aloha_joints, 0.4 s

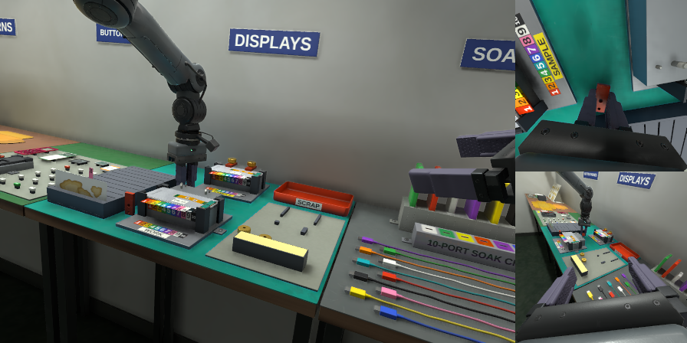R joints -66 48 -24 143 9 6 154, 173 -89 250, 69 68 -26, 72 -58 38, 94. L joints 56 48 -83 59 -63 -9 160, 501 439 30, 0 0 -100, -88 47 0, 21. Torso joints 592. Base. Camera -270 28 316, 93 26 -25, 29 -95 10
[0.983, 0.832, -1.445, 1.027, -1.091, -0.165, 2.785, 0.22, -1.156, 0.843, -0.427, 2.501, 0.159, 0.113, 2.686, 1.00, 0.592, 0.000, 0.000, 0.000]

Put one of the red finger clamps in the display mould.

[1.038, 0.965, -1.426, 1.342, -1.208, -0.219, 2.720, 0.00, -1.156, 0.843, -0.427, 2.501, 0.159, 0.113, 2.686, 1.00, 0.592, 0.000, 0.000, 0.000]
